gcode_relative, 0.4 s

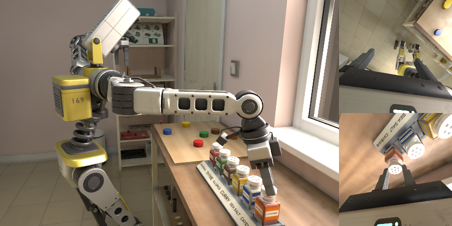R 181 -764 123, 19 -25 -95, 80 61 0, 35. L 280 259 360, 0 0 -100, 0 -100 0, 110. Base. Camera -340 -1083 452, 56 79 -25, 82 -58 0

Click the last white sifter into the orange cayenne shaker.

T1 G91 G1 X0.6 Y-0.5 Z-8.7 A0.0 B0.0 C0.0 S25.4
